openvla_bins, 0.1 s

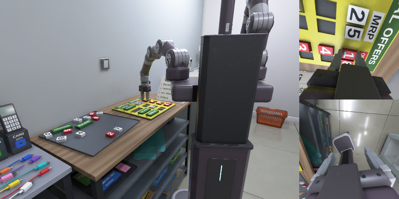R 586 -124 1100, 2 96 30, 95 7 -29, 94. L -38 -2 1443, 2 95 30, -82 -15 55, 42. Base. Camera 457, -2 -96 -30

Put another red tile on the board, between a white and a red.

128 128 128 128 128 128 255 128 130 129 128 128 128 85 128 128 128
